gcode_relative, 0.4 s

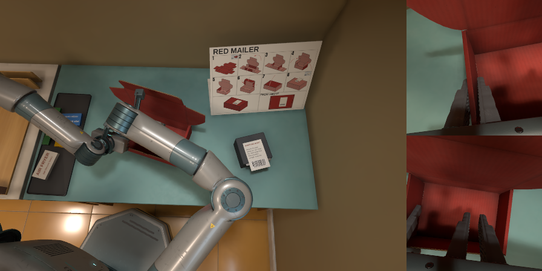R 604 -28 958, 29 -2 -96, 13 -99 5, 16. L 582 123 841, 61 10 -78, 12 -99 -4, 13. Base. Camera 395 -320 1759, 31 15 -94, 44 -90 0

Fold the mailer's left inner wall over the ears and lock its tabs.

T1 G91 G1 X-0.9 Y110.0 Z-5.7 A-1.0 B6.9 C-0.4 S7.1
T2 G91 G1 X0.2 Y1.3 Z-0.4 A-0.4 B-0.3 C0.2 S7.5
